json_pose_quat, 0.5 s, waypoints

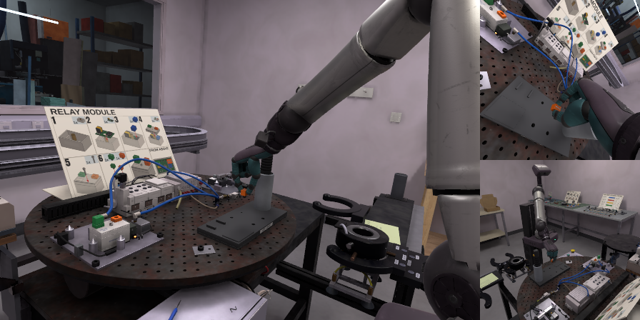R 456 -335 1007, 1 -14 -99, 98 -20 3, 2, tips 15 35 124, 16 59 126, 7 45 63, -10 43 56, -22 42 51. Base. Camera 224 356 1237, 34 -92 -21, -93 -36 9
{"arm": {"position": [0.456, -0.335, 1.007], "rotation": [0.057, 0.773, 0.630, -0.043], "gripper": 0.002, "thumb": [0.015, 0.035, 0.124], "index": [0.016, 0.059, 0.126], "middle": [0.007, 0.045, 0.063], "ring": [-0.010, 0.043, 0.056], "little": [-0.022, 0.042, 0.051]}, "base": [0.000, 0.000, 0.000]}

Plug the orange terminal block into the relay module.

{"arm": {"position": [0.596, -0.190, 1.019], "gripper": 0.000, "thumb": [0.016, 0.045, 0.121], "index": [0.018, 0.050, 0.122], "middle": [0.007, 0.044, 0.063], "ring": [-0.010, 0.042, 0.057], "little": [-0.021, 0.042, 0.052]}}
